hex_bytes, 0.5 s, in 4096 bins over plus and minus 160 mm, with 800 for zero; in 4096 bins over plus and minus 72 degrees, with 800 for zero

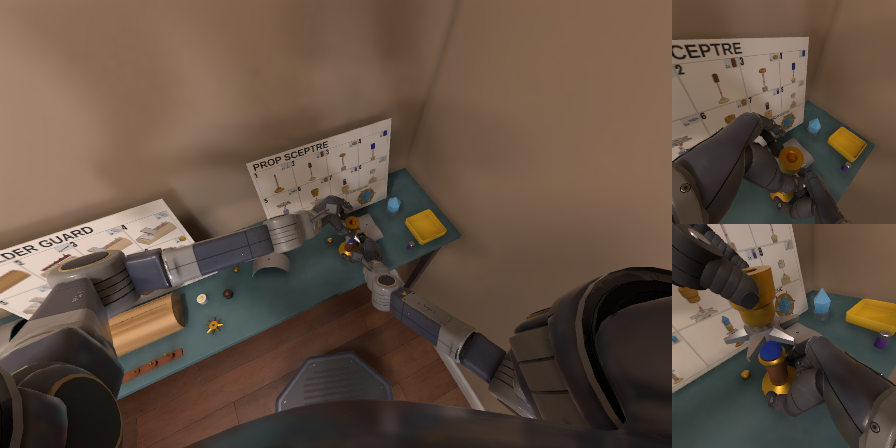R 45 757 385, -61 70 39, 53 -1 85, 28, tips 21 18 124, 18 78 125, 7 45 63, -10 42 56, -22 42 51. L 35 601 391, 66 75 5, 6 1 -100, 54, tips 16 -6 126, 19 -93 127, 4 -57 109, -10 -41 59, -22 -41 53. Base. Camera 1572, 0 84 54, 100 0 0

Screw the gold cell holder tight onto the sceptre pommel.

801800802800800800DC98008008008008008008008008008008008008008008008007FE8018008008000007FF8627E78227C67F480672E8047FB7F78407FA80681D800800800
